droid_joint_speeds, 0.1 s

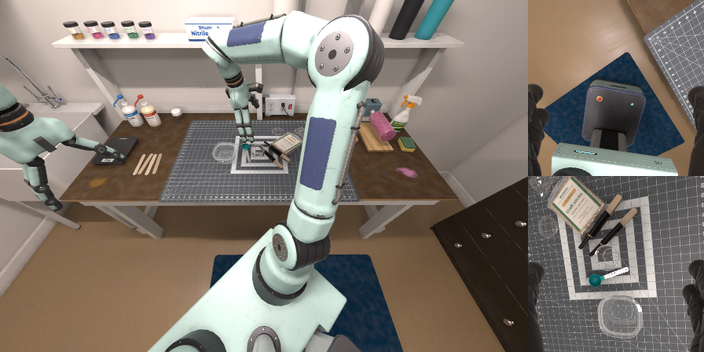R joints 23 10 21 96 -71 96 -145, 501 -465 1070, -5 -30 -95, -56 80 -23, 152, tips 0 -92 177, 15 90 178, -15 90 178. L joints -34 29 -12 74 -44 103 97, 579 80 1119, -1 0 -100, 25 -97 0, 152, tips 0 92 177, 15 -91 178, -15 -91 178. Torso joints 424. Camera 24 -54 1506, 43 -43 -79, -71 -70 0

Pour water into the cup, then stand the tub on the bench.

[-0.19, 0.09, 0.07, 0.30, -0.38, -0.18, 0.03, 0.00, 0.000, 0.000, 0.000, 0.000, 0.000, 0.000, 0.000, 0.000, 0.000, 0.06, -0.05, -0.08, 0.03, -0.03, -0.06, 0.04, 0.00, 0.000, 0.000, 0.000, 0.000, 0.000, 0.000, 0.000, 0.000, 0.000, 0.000]
